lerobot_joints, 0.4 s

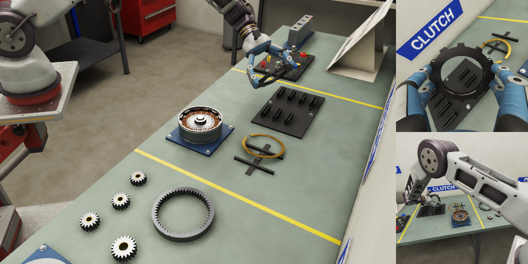R joints -12 59 73 -68 59 -122, 961 -48 1036, 32 -75 -58, -93 -13 -36, 107, tips 19 -62 148, 18 61 147, -18 62 147, -18 -63 147. Torso joints 538. Base. Camera 586 -927 1524, 11 78 -62, 99 -15 -1
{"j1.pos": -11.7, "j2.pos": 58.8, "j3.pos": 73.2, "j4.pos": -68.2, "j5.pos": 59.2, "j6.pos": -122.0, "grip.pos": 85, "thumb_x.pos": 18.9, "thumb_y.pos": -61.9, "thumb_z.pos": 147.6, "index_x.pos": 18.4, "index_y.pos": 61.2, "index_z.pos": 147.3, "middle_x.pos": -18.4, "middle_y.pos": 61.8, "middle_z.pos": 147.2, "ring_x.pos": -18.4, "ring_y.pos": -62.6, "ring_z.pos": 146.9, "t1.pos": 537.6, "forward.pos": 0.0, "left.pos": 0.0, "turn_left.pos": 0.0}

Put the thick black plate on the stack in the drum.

{"j1.pos": -5.0, "j2.pos": 45.4, "j3.pos": 90.4, "j4.pos": -45.2, "j5.pos": 49.1, "j6.pos": -120.8, "grip.pos": 73, "thumb_x.pos": 18.4, "thumb_y.pos": -42.1, "thumb_z.pos": 148.8, "index_x.pos": 18.4, "index_y.pos": 30.7, "index_z.pos": 148.5, "middle_x.pos": -18.4, "middle_y.pos": 29.7, "middle_z.pos": 147.9, "ring_x.pos": -18.4, "ring_y.pos": -29.7, "ring_z.pos": 147.7, "t1.pos": 537.6, "forward.pos": -0.1, "left.pos": -0.2, "turn_left.pos": 0.0}
